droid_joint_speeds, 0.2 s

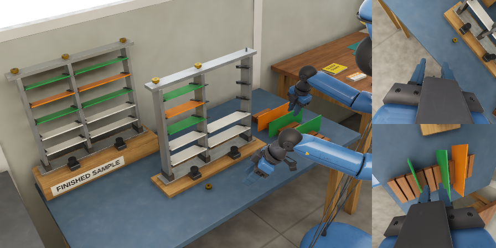R joints 16 -17 124 -8 -90 -75, 368 -329 170, 24 -21 -95, 81 -49 32, 24. L joints 3 -24 129 0 -69 7, 413 233 204, 59 3 -81, 15 -99 7, 42. Torso joints 679. Base. Camera 117 1239 1074, 39 -76 -52, -90 -42 -7

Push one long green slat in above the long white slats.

[1.13, 0.17, -0.11, 0.49, -0.71, -1.18, 0.74, 0.00, 0.00, 0.00, 0.00, 0.00, 0.00, 0.55, 0.000, 0.000, 0.000, 0.00]
